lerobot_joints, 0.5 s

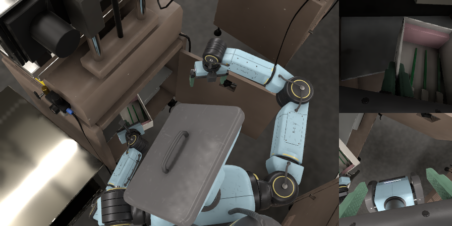R joints 94 28 -85 89 -87 97 -118, 484 -117 819, 0 0 -100, 0 -100 0, 110. L joints 3 17 -30 98 -28 -61 63, 475 233 503, 74 27 -62, 36 -93 1, 4. Torso joints 66. Camera -146 138 1995, 40 -7 -91, -12 -99 3
{"right_j1.pos": 94.0, "right_j2.pos": 27.8, "right_j3.pos": -84.8, "right_j4.pos": 89.1, "right_j5.pos": -86.6, "right_j6.pos": 97.1, "right_j7.pos": -118.3, "right_grip.pos": 100, "left_j1.pos": 2.8, "left_j2.pos": 17.5, "left_j3.pos": -29.8, "left_j4.pos": 97.6, "left_j5.pos": -27.6, "left_j6.pos": -61.1, "left_j7.pos": 63.4, "left_grip.pos": 4, "t1.pos": 66.2}

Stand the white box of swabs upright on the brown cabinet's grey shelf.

{"right_j1.pos": 94.0, "right_j2.pos": 27.8, "right_j3.pos": -84.8, "right_j4.pos": 89.1, "right_j5.pos": -86.6, "right_j6.pos": 97.1, "right_j7.pos": -118.3, "right_grip.pos": 100, "left_j1.pos": 11.9, "left_j2.pos": 9.3, "left_j3.pos": -23.0, "left_j4.pos": 77.9, "left_j5.pos": -36.1, "left_j6.pos": -63.5, "left_j7.pos": 75.0, "left_grip.pos": 4, "t1.pos": 66.2}
